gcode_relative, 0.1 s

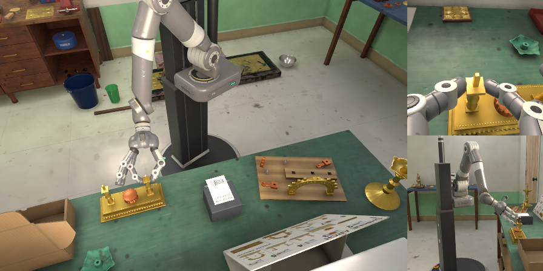R 329 -505 132, 72 -45 -53, -51 -86 4, 21, tips 0 -23 175, 30 95 176, 0 21 178, -30 94 176. Base. Camera 911 -705 960, -53 44 -72, 64 77 -1

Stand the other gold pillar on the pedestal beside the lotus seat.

G91 G1 X0.0 Y-0.1 Z-0.5 A0.0 B0.0 C0.0 S23.7
M100 (thumb) 0.0 -0.9 0.2
M100 (middle) 0.0 2.3 0.1
